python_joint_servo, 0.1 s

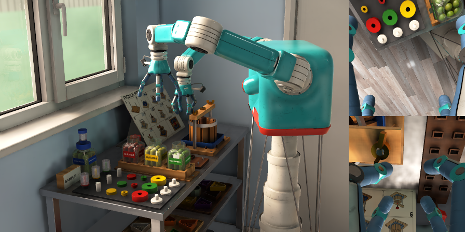R joints 81 70 -85 118 90 -74 39, 401 -269 205, 0 0 -100, 90 43 0, 50, tips 0 -30 123, 34 0 123, 0 34 123, -33 0 123. L joints 111 43 -90 86 -65 84 -27, 479 104 369, 0 0 -100, 0 -100 0, 126, tips 0 73 123, 73 0 123, 0 -73 123, -73 0 123. Torso joints 443. Base. Camera 346 1711 732, 5 -96 -27, -100 -5 -1
right.servo_j([1.406, 1.220, -1.484, 2.067, 1.567, -1.296, 0.683])
right.gripper.move(0.050)
right.move_thumb(0.000, -0.030, 0.123)
right.move_index(0.034, 0.000, 0.123)
right.move_middle(0.000, 0.034, 0.123)
right.move_ring(-0.033, 0.000, 0.123)
left.servo_j([1.935, 0.748, -1.574, 1.506, -1.132, 1.466, -0.478])
left.gripper.move(0.126)
left.move_thumb(0.000, 0.073, 0.123)
left.move_index(0.073, 0.000, 0.123)
left.move_middle(0.000, -0.073, 0.123)
left.move_ring(-0.073, 0.000, 0.123)
torso.move(0.443)
base.move(0.000, 0.000, 0.000)

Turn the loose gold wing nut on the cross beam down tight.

right.servo_j([1.390, 1.268, -1.487, 2.108, 1.556, -1.287, 0.641])
right.gripper.move(0.051)
right.move_thumb(0.000, -0.031, 0.123)
right.move_index(0.033, 0.000, 0.123)
right.move_ring(-0.034, 0.000, 0.123)
left.servo_j([1.936, 0.747, -1.574, 1.505, -1.132, 1.467, -0.477])
base.move(0.000, 0.000, -0.001)
